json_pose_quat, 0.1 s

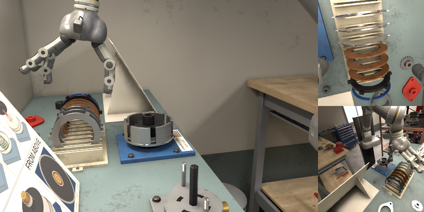R 749 -44 185, 18 9 -98, 96 19 19, 132, tips 0 -79 176, 30 125 157, 0 76 178, -30 125 157. Base. Camera 424 640 332, 16 -95 -29, -99 -16 -2
{"arm": {"position": [0.749, -0.044, 0.185], "rotation": [0.039, 0.628, 0.771, 0.093], "gripper": 0.132, "thumb": [0.000, -0.079, 0.176], "index": [0.030, 0.125, 0.157], "middle": [0.000, 0.076, 0.178], "ring": [-0.030, 0.125, 0.157]}, "base": [0.000, 0.000, 0.000]}

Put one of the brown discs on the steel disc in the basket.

{"arm": {"position": [0.757, -0.042, 0.180], "rotation": [0.101, 0.611, 0.784, 0.043], "thumb": [0.000, -0.079, 0.175]}, "base": [0.000, 0.000, 0.001]}
